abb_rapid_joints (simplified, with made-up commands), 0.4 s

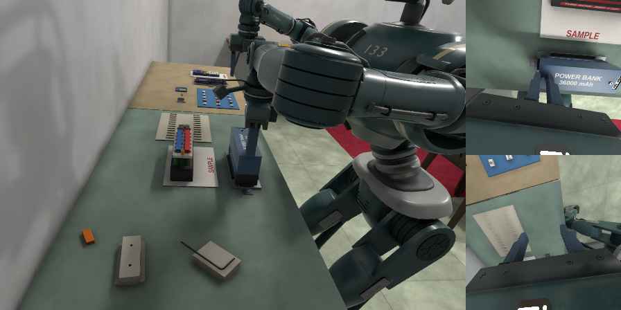R joints 72 92 -53 127 -78 105 -52, 300 -380 181, -1 0 -100, -100 1 1, 64. L joints 97 22 -95 118 -85 85 -93, 334 29 101, 0 1 -100, -15 -99 -1, 13. Torso joints 323. Base. Camera 488 665 417, -16 -87 -46, -99 12 11
T_ROB_R: MoveAbsJ [72.4,91.5,-53.0,127.3,-77.5,105.5,-51.7], v10, fine, tool0;
T_ROB_R: g_MoveTo 64.5;
T_ROB_L: MoveAbsJ [97.2,22.1,-94.9,118.0,-85.0,85.4,-93.4], v10, fine, tool0;
T_ROB_L: g_MoveTo 13.5;
Set_torso [323.2];
Set_base [0.0,0.0,0.0];

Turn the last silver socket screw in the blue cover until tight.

T_ROB_R: MoveAbsJ [72.6,91.5,-52.9,127.2,-77.4,105.7,-51.6], v10, fine, tool0;
T_ROB_L: MoveAbsJ [99.5,22.0,-96.9,117.7,-83.3,83.3,-38.3], v30, fine, tool0;
Set_torso [322.0];
